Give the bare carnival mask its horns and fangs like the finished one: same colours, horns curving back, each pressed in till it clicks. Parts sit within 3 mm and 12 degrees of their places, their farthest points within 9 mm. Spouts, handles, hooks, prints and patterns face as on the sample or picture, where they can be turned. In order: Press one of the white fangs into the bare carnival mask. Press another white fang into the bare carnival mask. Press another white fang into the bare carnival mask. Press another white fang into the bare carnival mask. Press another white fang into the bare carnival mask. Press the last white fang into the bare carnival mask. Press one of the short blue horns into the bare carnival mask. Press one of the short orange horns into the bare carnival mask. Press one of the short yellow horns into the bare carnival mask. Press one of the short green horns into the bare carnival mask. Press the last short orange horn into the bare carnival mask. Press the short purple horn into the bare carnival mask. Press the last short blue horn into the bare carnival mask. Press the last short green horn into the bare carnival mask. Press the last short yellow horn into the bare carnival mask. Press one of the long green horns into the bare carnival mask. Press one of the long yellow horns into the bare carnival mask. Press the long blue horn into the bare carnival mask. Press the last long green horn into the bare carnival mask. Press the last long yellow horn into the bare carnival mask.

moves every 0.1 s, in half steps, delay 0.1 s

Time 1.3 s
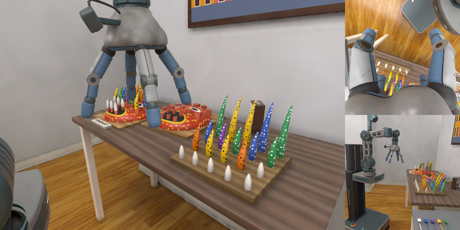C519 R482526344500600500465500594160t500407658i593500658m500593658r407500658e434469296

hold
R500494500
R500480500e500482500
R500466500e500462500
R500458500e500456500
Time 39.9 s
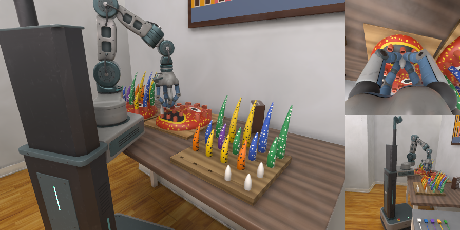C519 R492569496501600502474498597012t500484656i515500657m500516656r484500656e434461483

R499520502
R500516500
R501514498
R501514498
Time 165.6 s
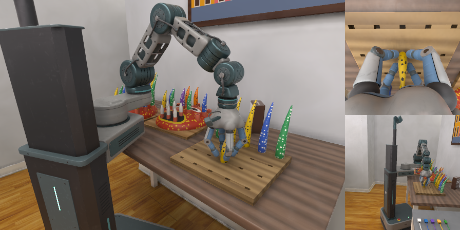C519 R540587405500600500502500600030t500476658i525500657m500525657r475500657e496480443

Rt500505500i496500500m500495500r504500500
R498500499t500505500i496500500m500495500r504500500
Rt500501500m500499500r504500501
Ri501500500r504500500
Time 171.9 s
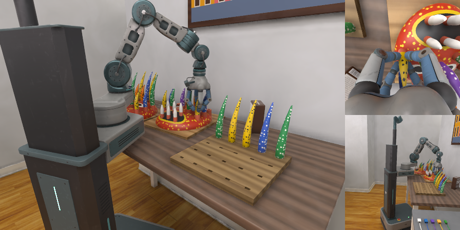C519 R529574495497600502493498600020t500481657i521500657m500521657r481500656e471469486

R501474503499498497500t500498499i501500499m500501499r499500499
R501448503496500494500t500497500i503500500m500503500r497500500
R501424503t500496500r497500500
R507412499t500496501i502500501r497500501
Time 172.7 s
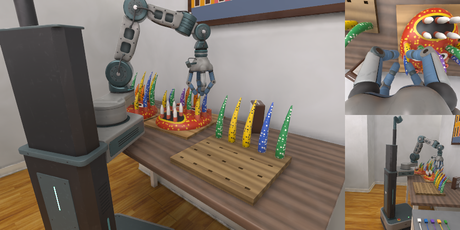C519 R533552491501600500494500600031t500475657i525500657m500525657r476500657e464465484

R566470415501506503500
R566472415500506500500
R560478421
R549490431500504500500
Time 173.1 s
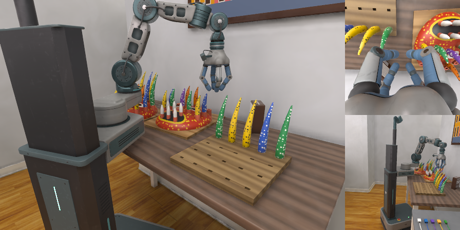C519 R547545473500600500498500600032t500474657i526500657m500526657r474500658e477466478

R527520446500504500500
R506552462e514516489
R488578476498502499500
R479590480498504499500
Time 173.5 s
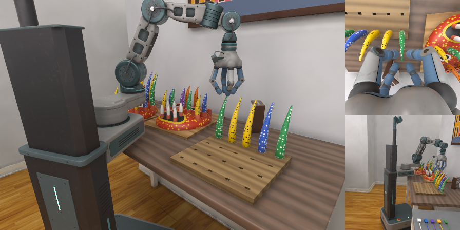C519 R554549461499600501500499600032t500474657i526500657m500526657r474500658e484469473

R480586481
R483570485
R486554488
R488540492
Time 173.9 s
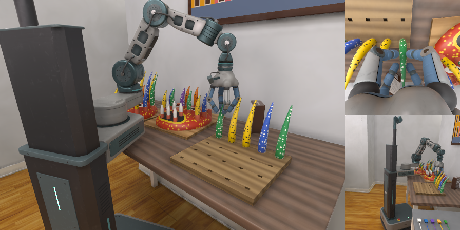C519 R550567457499600500502500600032t500474657i526500657m500526657r474500658e486472472

R494528495
R496518496
hold
R498502499
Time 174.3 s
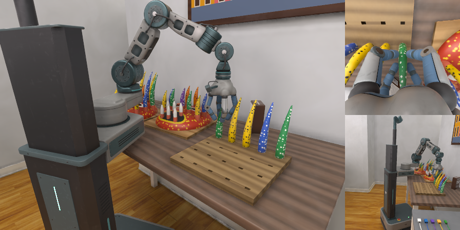C519 R548573456500600500502500600032t500474657i526500657m500526657r474500658e487473471

hold
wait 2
Rt500505500i496500500m500495500r505500500
hold
Rt500505500i496500500m500495500r505500500
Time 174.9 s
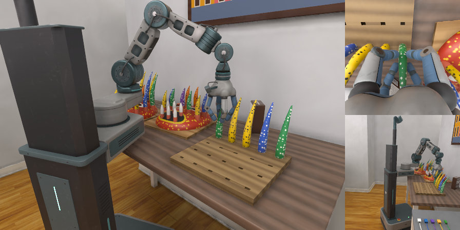C519 R548574455500600500502500600028t500477657i525500657m500524657r476500658e487473471

Rt500505500i496500500m500495500r505500500
R499500502t500505500i496500500m500495500r505500500
Rt500499500i496500500m500500499r506500500
Rt500505497i494500497m500492496r507500496
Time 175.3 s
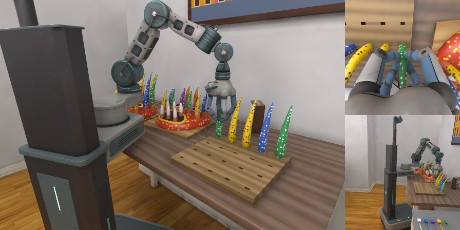C519 R548573456500600500502500600021t500481658i521500658m500521658r481500658e487473471

R500502500t500514493i481500490m500479489r519500489
Rt500521488i471500481m500468481r530500480
Rt500522487i468500479m500467478r532500478
R500486500i469500480r531500479
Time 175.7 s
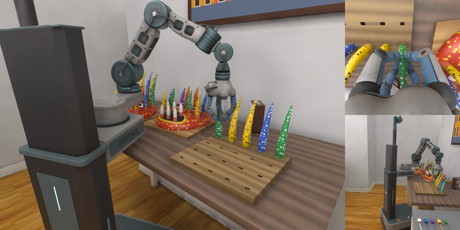C519 R548574456500600500502500600017t500483656i520500657m500519657r483500657e487473471

R502462501t500520488
R501434503
R499408506m500468479
R497394514500498500500
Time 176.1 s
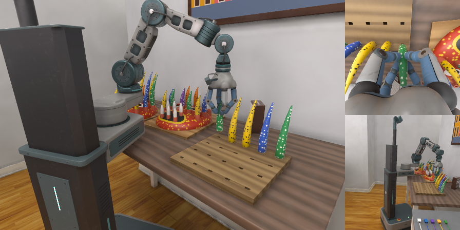C519 R548563456500600500502500600017t500483656i519500656m500519657r483500657e484471472

R494392524
R491398540502498501500
R488408559502498501500
R483426577
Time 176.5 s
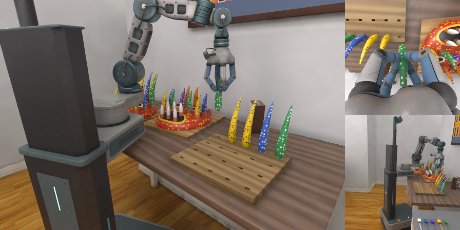C519 R546541463500600500500500600017t500483656i519500656m500519657r483500657e477466475

R479448595500498500500
R476470605500496500500
R474486608
R472496609
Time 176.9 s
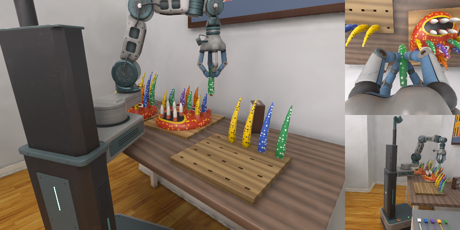C519 R541531483500600500499500600017t500483656i519500656m500519657r483500657e470464481

R470498608502498501500
R464498607502496501500
R460498605
R456498604500496500500
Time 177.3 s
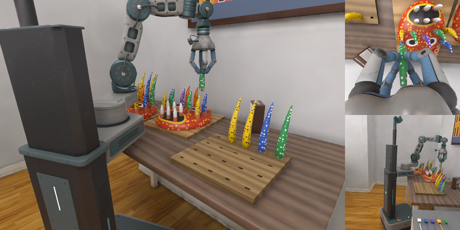C519 R534530507500600500497500600017t500483656i519500656m500519657r483500657e465464487

R453498602
R449498600e477508531
R447500596502498501500e479510532
R445506595502496501500
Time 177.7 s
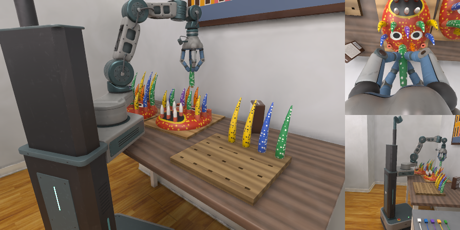C519 R523530529500600500495500600017t500483656i519500656m500519657r483500657e461465494

R444518593
R450540585500498500500
R457562572
R468574553499498502500
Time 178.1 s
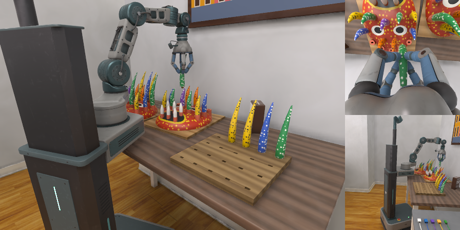C519 R512536548500600499494501600017t500483656i519500656m500519657r483500657e457468501

R482576531498498504500
R493564514498498504500t500520489i469501479m501468479
R497544505500500504500
R500524500
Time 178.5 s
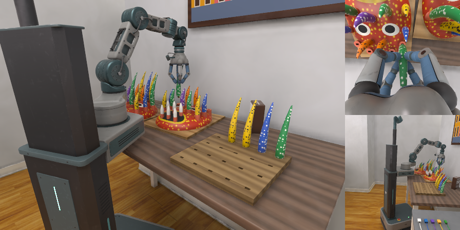C519 R508551554497600497492502600017t500483656i519500656m500519657r483500657e458471507

R501508498500500500500m501468479
Rm501468479r530501480
Rm501468479r530501480
Rm501468479r530501480
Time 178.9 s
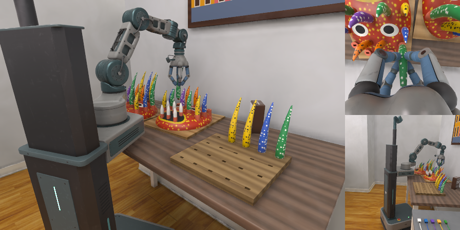C519 R508553554497600497493502600017t500483656i519500656m500519657r483500657e459472508

Rm501468479r530501480
Rm501468479r530501480
Ri468501479m501468479r530501480
Ri468501479m502468479r530501480
R501504498i468501479m502468479r530501480
R503514499i468501479m502468479r530501480
R503520499t500519489i468501479m502468479r530501480
R503520499i468501479m502468479r530501480
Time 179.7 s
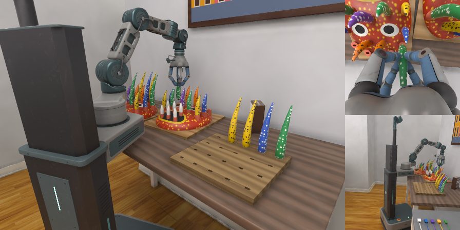C519 R508554554497600498492502600017t500483656i519500656m500519657r483500657e459472508

R503516499i468501479m502468479r530501480
R501514498i468501479m502468479r530501480
R500514500i468501479m502468479r530501480
R500512500i468501479m502468479r530501480
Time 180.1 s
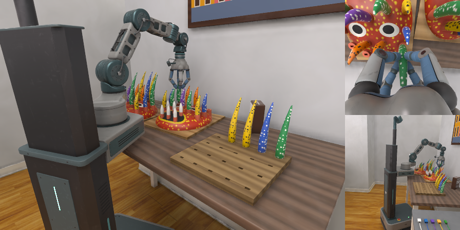C519 R509558554497600497493502600017t500483656i519500656m500519657r483500657e460473508

R500512500i468501479m502468479r530501480
R500512500i468501479m502468479r530501480
R500514500i468501479m502468479r530501480
R500514500i468501479m502468479r530501480
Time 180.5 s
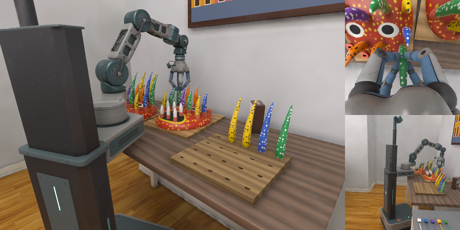C519 R509561554497600497493502600017t500483656i519500656m500519657r483500657e461473509

R500514500i468501478m502468478r530501480
R500518500i468501479m502468479r530501480
R500520500i468501479m502468479r530501480
Rt500521488i470500480r531500479
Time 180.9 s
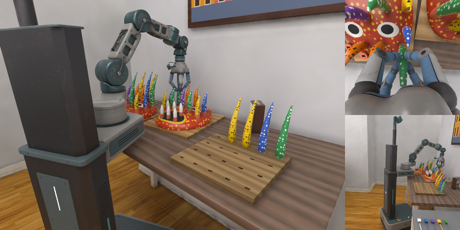C519 R509562554497600498492502600017t500483656i519500656m500519657r483500657e461474509

hold
R498518499499500502500
hold
hold
R498508499
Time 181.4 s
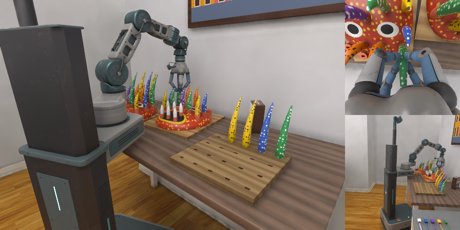C519 R509562554497600498493502600017t500483656i519500656m500519657r483500656e461474509

R498500499
R498498499
Rt500516492i476500487m500475486r524500486
R498500499t500505497i492500496m500491496r509500496
Rt500499500i501500500m500501500r499500500
Rt500497500i503500500m500503500r497500500
R500496500t500495500i505500500m500504500r496500500
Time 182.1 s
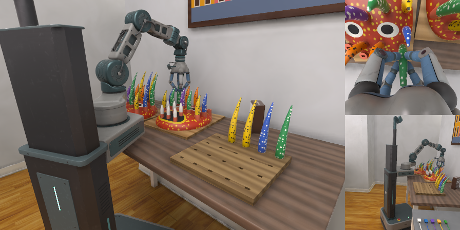C519 R509562554496600498493502600020t500482656i521500657m500520657r482500657e461474509

R504476504502500496500
R510450512506500492500i501500500m500502499r498500499
R516422517t500498500m500502500r496500500
R520404522t500498500i500500501m500502500
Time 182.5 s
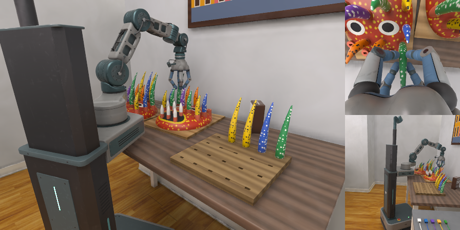C519 R510557555499600500492500600028t500477656i525500657m500524657r478500657e460472508

R524398523t500498501i501500501e518508509
R522402518i502500501
R524426497t500499501r499500500
R532454472
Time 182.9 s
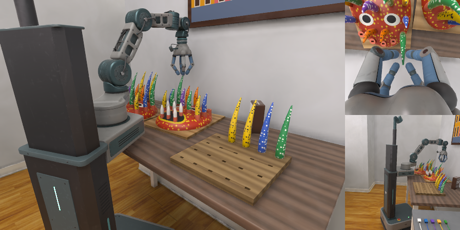C519 R514536560500600500492500600032t500475657i525500657m500525657r475500657e463473509

R538482439
R542502413
R544512401
R545514397
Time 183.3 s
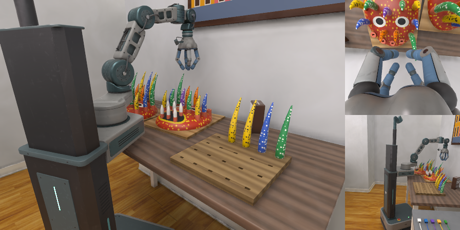C519 R522530548500600500492500600032t500474658i526500658m500526657r474500657e466470503

R545514397498498499500
R545512397
R547514398
R548514397
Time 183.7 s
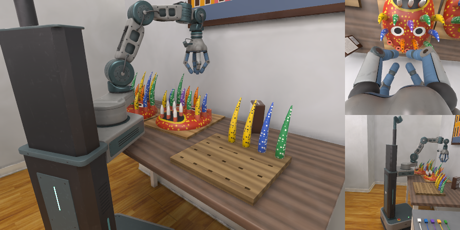C519 R532533526500600500491500600032t500474658i526500658m500526657r474500657e467467495

R545514397
R544514399500498500500
R544514399
R545514397
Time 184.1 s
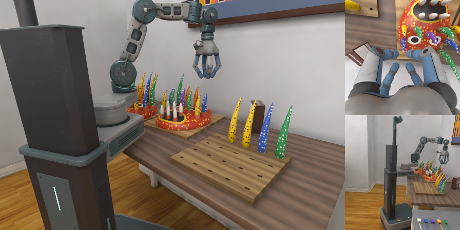C519 R542536504500600501491499600032t500474658i526500658m500526657r474500657e472467487

R545514397
R545512397e542514470
R548512397
R544514399498498499500
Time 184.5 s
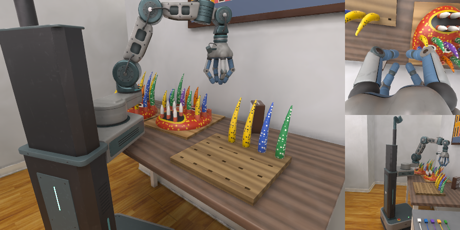C519 R552539481500600501490499600032t500474658i526500658m500526657r474500657e480468480

R547514398
R544516401
R532526415
R521538432
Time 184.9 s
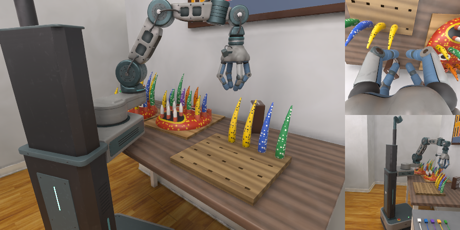C519 R562542459500600500489500599032t500474658i526500658m500526657r474500657e491471471

R502560456
R487580473
R481578484
R482568486
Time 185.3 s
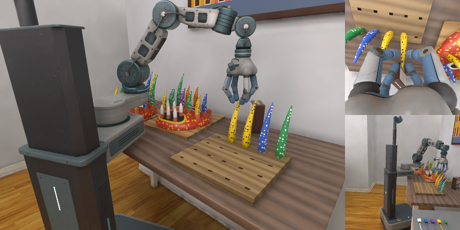C519 R563555448500600500489500599032t500474658i526500658m500526657r474500657e495474466

R488554489
R490542493
R492528494
R496516496
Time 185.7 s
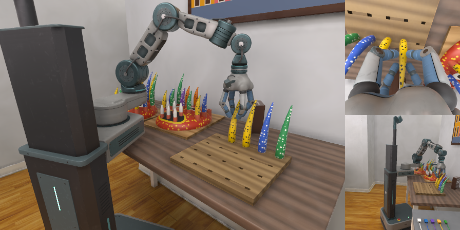C519 R560568446500600500490500599032t500474658i526500658m500526657r474500657e496476465

R498508499
hold
hold
hold
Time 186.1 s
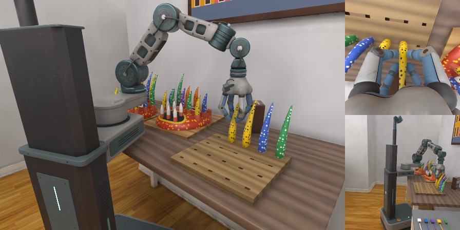C519 R560570445500600500490500599032t500474658i526500658m500526657r474500657e496476465

hold
Rt500505500i495500500m500496500r504500500
R497500501
Rt500505500i495500500m500496500r504500500
Rt500505500i495500500m500496500r504500500
Rt500505500i495500500m500496500r504500500
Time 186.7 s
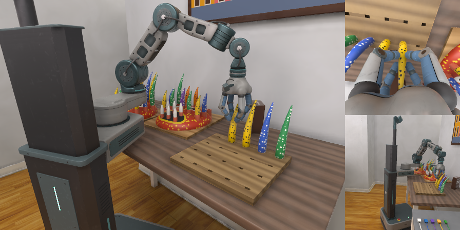C519 R559570445500600500490500599024t500479658i522500658m500522657r478500657e496476465

Rt500506500i495500500m500496500r504500500
Rt500501500i499500500m500501500r502500500
Rt500508495i487500493m500488494r512500494
Rt500516490i475500485m500475486r524500486
Rt500522486i467500477m500467478r532500478
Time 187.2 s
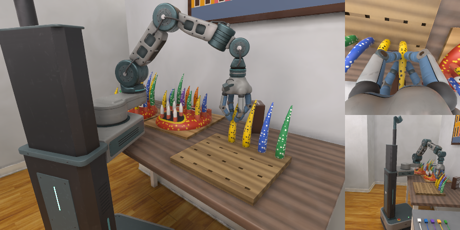C519 R559570445500600500490500599018t500483658i518500658m500520657r481500657e496476465

R500488500i468500478m500468479r531500479
R502470501t500520488i469500479
R500460513r530500480
R496464538
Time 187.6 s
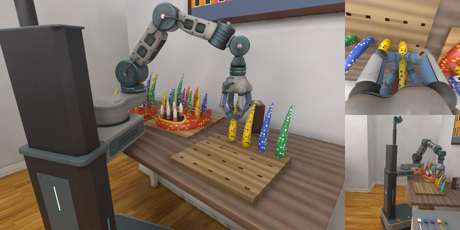C519 R560567445500600500490500599014t500485656i516500657m500518657r482500656e495475465

R492472565
R490476587500498500500
R490478600
R488480604
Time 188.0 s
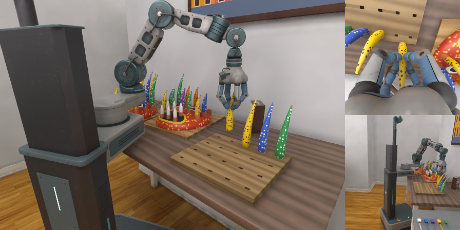C519 R558560458500600500489500599014t500485656i516500657m500518657r483500656e491473471

R487482605502498501500
R488482604502496501500e482506540
R488482604
R487482605500498500500
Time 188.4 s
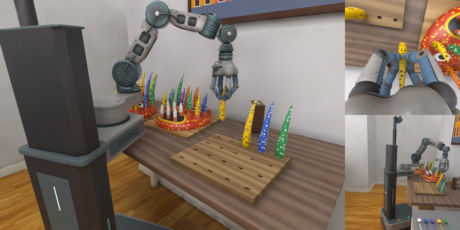C519 R555556481500600500487500599014t500485656i516500657m500518657r483500656e486472481

R488482604500496500500
R486484603
R482484603502496501500
R477482603
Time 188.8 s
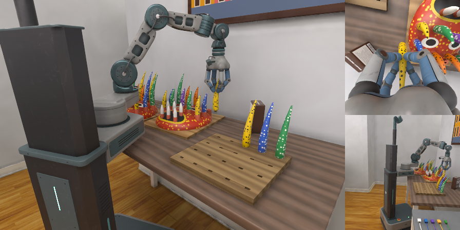C519 R552552503500600500486500599014t500485656i516500657m500518657r483500656e483473489

R475482602500496500500
R469482601
R462482597
R453484593503498499500
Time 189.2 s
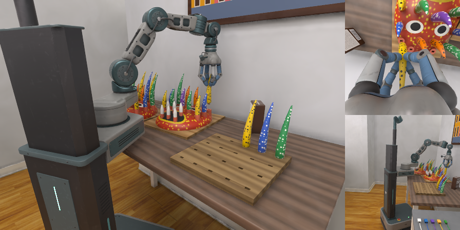C519 R547549526500600499483501599014t500485656i516500657m500518657r483500656e481474498

R443484586502496501500
R432486576
R432492564499498502500
R440500552498498504500
